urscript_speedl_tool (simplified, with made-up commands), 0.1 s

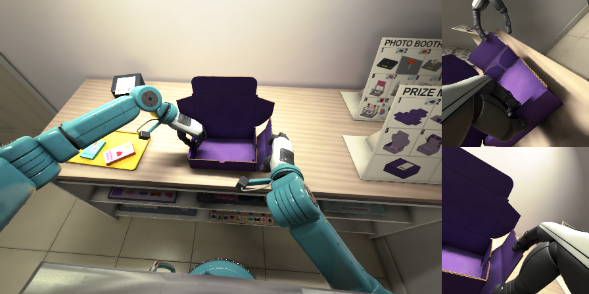R 135 440 289, -8 88 47, 38 -41 83, 65, tips 15 6 125, 20 85 125, 6 87 126. L -93 512 380, 1 100 7, -100 1 3, 3, tips 16 -35 124, 22 -52 124, 3 -54 124. Base. Head 5 54. Camera 564, 0 81 58, 100 0 0

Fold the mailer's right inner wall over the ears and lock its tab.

right: speedl(in_tool([-0.098, 0.050, -0.029, 0.31, 0.54, -0.28]), a=5)
right: rq_move(89)
right: set_thumb([0.000, 0.000, 0.000])
right: set_index([0.000, 0.000, 0.000])
right: set_middle([0.000, 0.000, 0.000])
left: speedl(in_tool([0.000, 0.000, 0.000, 0.00, 0.00, 0.00]), a=5)
left: rq_move(255)
left: set_thumb([0.000, 0.000, 0.000])
left: set_index([0.000, 0.000, 0.000])
left: set_middle([0.000, 0.000, 0.000])
set_base([0.000, 0.000, 0.00])
set_head([0.00, 0.00])
